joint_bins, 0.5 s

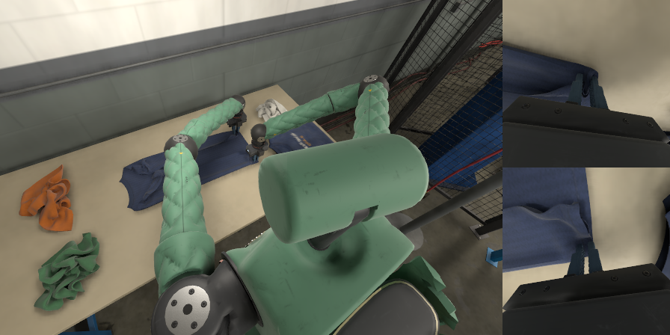R joints 92 58 -125 118 -108 60 -112, 610 -321 817, 1 0 -100, -6 -100 0, 9. L joints 76 -14 -101 45 85 -74 58, 840 -335 817, 0 0 -100, -7 -100 0, 14. Torso joints 754. Base. Camera 44 193 1828, 43 -38 -82, -55 -83 9

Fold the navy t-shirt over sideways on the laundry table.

132 129 131 132 131 133 129 104 132 133 131 139 127 125 133 105 128 128 128 128
